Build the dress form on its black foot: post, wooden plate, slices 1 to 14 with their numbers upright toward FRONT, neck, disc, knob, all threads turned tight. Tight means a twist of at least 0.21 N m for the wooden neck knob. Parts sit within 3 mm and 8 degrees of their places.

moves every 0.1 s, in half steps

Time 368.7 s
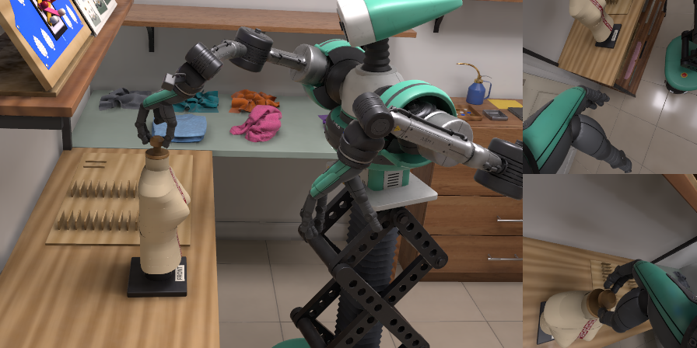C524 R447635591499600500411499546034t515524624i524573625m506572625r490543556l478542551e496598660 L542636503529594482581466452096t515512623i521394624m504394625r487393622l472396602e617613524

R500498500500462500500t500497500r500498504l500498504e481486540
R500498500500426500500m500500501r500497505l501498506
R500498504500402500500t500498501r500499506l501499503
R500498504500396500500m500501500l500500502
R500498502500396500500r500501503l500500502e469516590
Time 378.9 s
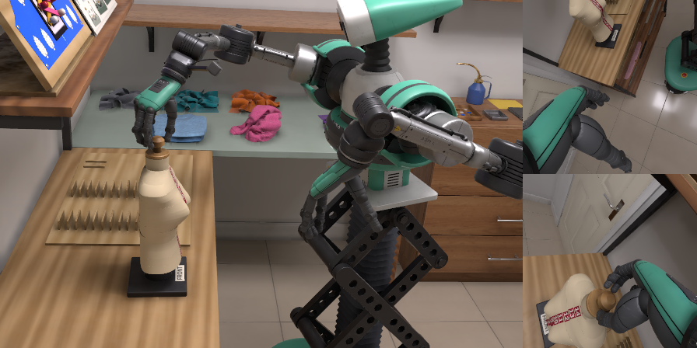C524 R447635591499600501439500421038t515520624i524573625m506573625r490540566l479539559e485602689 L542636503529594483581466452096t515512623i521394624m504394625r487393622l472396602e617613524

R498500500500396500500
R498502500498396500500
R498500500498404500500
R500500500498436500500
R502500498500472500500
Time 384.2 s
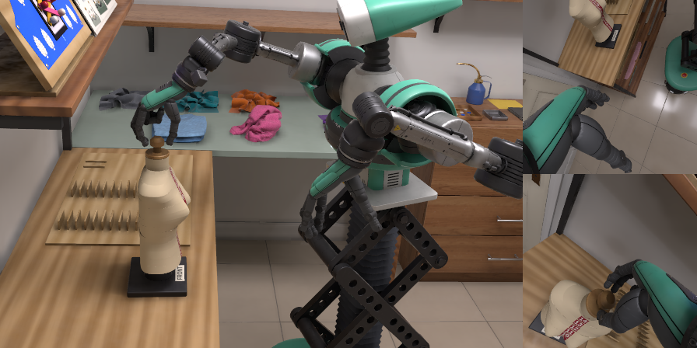C524 R447635591499600500402500480038t515520624i524573625m506573625r490540566l478539560e489597677 L542636503529594482581466452096t515512623i521394624m504394625r487393622l472396602e617613524

R502500500500396500500
R500498500500396500500e483532562
R500498500500396500500
R498498500500396500500
R498500500498396500500t500503500i500498500m500497500
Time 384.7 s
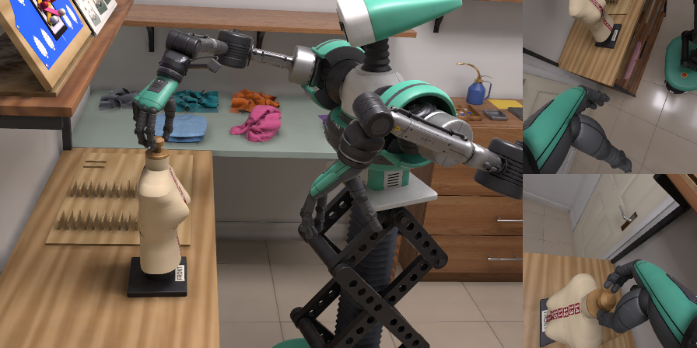C524 R447635591499600501454501411038t515520624i524573625m506573625r490540566l478539560e484605690 L542636503529594482581466452096t515512623i521394624m504394625r487393622l472396602e617613524

R498500502498398500500t501504500i500499500m500498500
R500500500500404500500t501512498i499495500m500495499r500501498l501500498
R500500500500434500500t500502500i500499500m500499500r500501500l501500500
Rt500508498i500496499m500496499r500500499l500500499
Rt499496501i501500500m500501501r500500501l500500501
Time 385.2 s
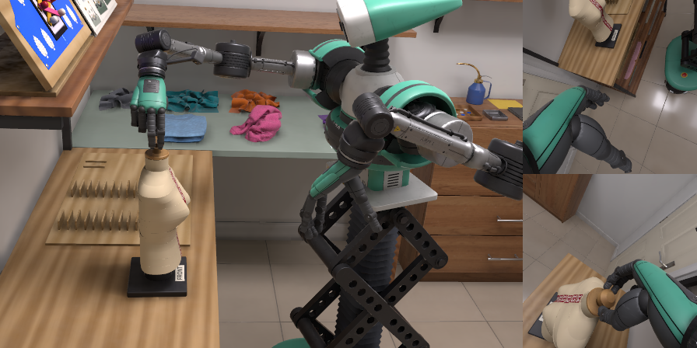C524 R447636591500600500508500400027t516527624i524569625m506569625r490540565l479539559e484611682 L542636503529594482581466452096t515512623i521394624m504394625r487393622l472396602e617613524

Ri500501500
Rt500506499i499497500m500497499l501500500
Rt501519495i499492498m500491497r500500497l500500497
Rt502526491i499488497m500488495l500500497
R500498498500506500500t502523492r500500497
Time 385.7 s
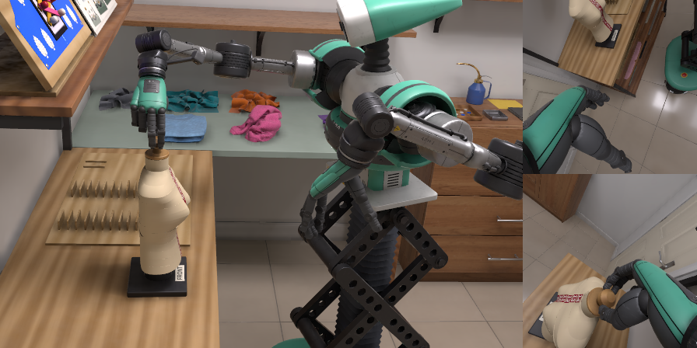C524 R447636591500600500507500400024t515529623i524568625m506568625r490540563l479540557e484611682 L542636503529594482581466452096t515512623i521394624m504394625r487393622l472396602e617613524

R500498500500540500500i498488497m500488496r500500497l501501498e496488532
R500498500500576500500i498488497l501501498
R502498502498598500500r500500497l501501498
R504498500498602500500r500500497l500500498e504460526
R502498500498604500500
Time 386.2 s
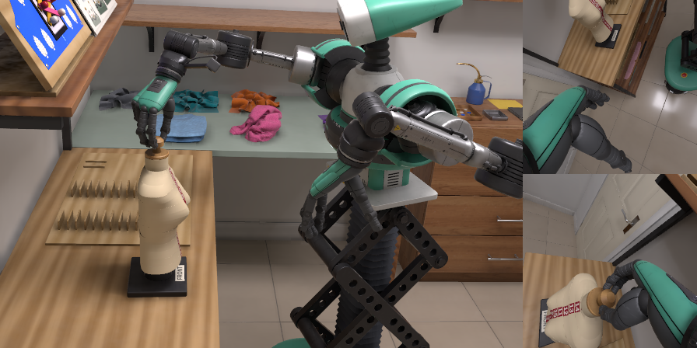C524 R447636591499600500443500418024t515529624i524568625m506568625r490540559l479541554e484606690 L542636503529594482581466452096t515512623i521394624m504394625r487393622l472396602e617613524

R500500498498604500500r500501497l500500498
R500500498498604498500e517458452
R500500498500604498500
R500500500500604498500t503522493r499501499l500501499
R502500498500604500500
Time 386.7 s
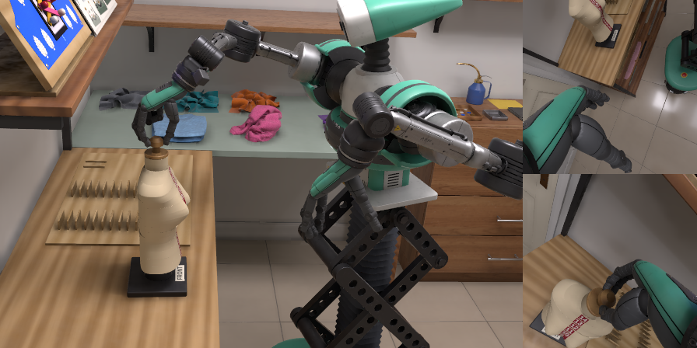C524 R447636591499600499400499492024t515529624i524567625m506568625r490542557l478541552e488597679 L542636503529594482581466452096t515512623i521394624m504394625r487393622l472396602e617613524

R500500498500606500500e545490395
R502500500500598498500t504521493i499489497r500502499
R504500500500566498500
hold
Rt503520493i498490497m499490496
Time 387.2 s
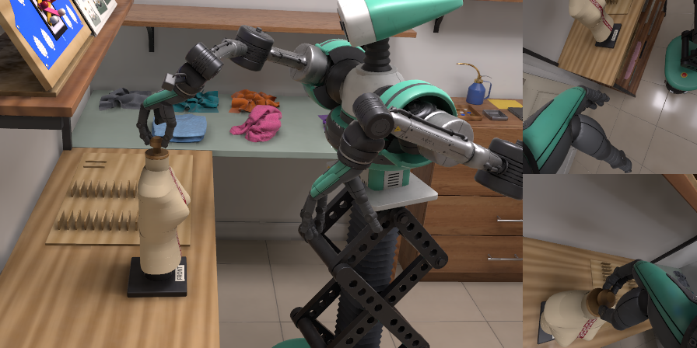C524 R447635590499600500411499546024t515528624i524567625m507568625r490543556l478542551e497597660 L542636502529594482581466452096t515512623i521394624m504394625r487393622l472396602e617613524

Rt503520494
R500500502m499490497
hold
Rt502516495i499492498m500492497
Rt501506499i500498500m500497499
Rt500499500i500501500m500501500
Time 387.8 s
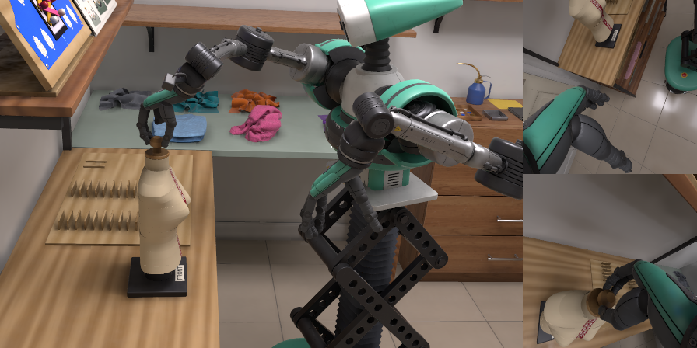C524 R447635591499600500411499546026t515527624i524568625m506568625r490543556l478542551e497597660 L542636503529594482581466452096t515512623i521394624m504394625r487393622l472396602e617613524

Rt500499500i500501500m500501500
Rt500499500i500502500m500502500
Rt500498500i500502500m500502500
Rt500496500i500504500m500504500
Ri500503500
Rt500496500i500501500m500501500r500498504l500499502
Ri500501500r500499503l501497503
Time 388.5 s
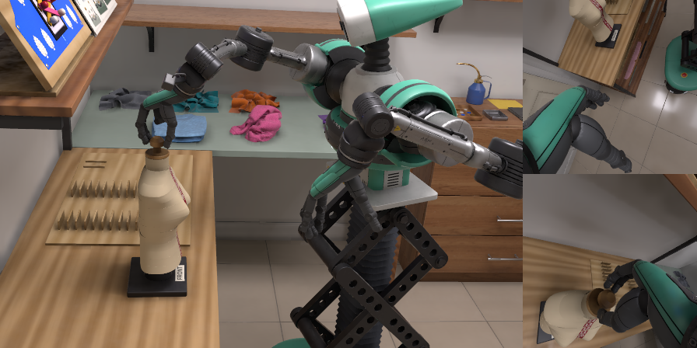C524 R447635591499600500411500546036t515522624i524573625m506573625r490543556l478541552e497597660 L542636503529594482581466452096t515512623i521394624m504394625r487393622l472396602e617613524

R500500500500494500500m501500500r500498507l501498505
R500500500500462500500r500500504l500499503
R498498500500424500500r500500504l500500502
R500496502500402500500r500500502l500500502e457494599
R500498504500398502500r500500502
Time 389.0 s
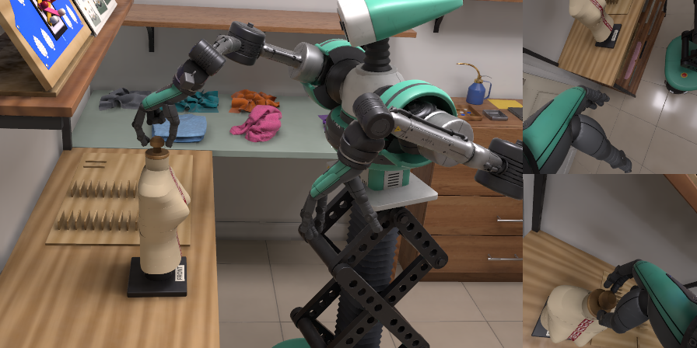C524 R447636590500600500400500506037t515521624i524573625m507573625r490541563l478539557e491596672 L542636503529594483581466452096t515512623i521394624m504394625r487393622l472396602e617613524

R502498502500396502500r500500502
R502498500500396500500l501500502
R500498500500396500500r500499501e481530562
R498500500500396500500r500499501
R498498502500396500500
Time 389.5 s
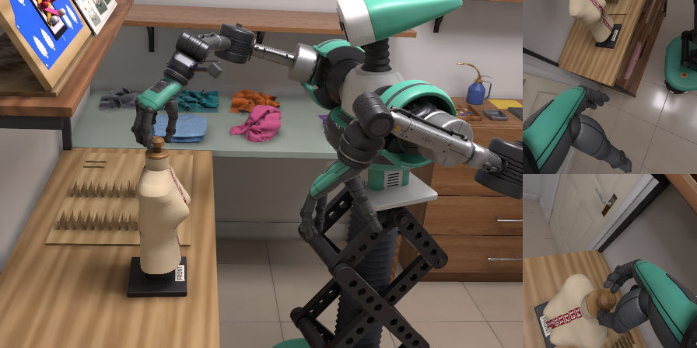C524 R447636591499600501432500426037t515521624i524573625m507573625r490541566l479539559e485602690 L542636503529594483581466452096t515512623i521394624m504394625r487393622l472396602e617613524

R498498502500396500500t500502500i500498500m500498500
R498498500500398500500t500504500i499499500m500499500
R500500498500404500500t501514497i499494499m499494498r500500498l500500498
R502500498498434500500t500501500i500499500m500499500r500499500l500500501
Rt501509498i500495499m500496499r500500499l500500499
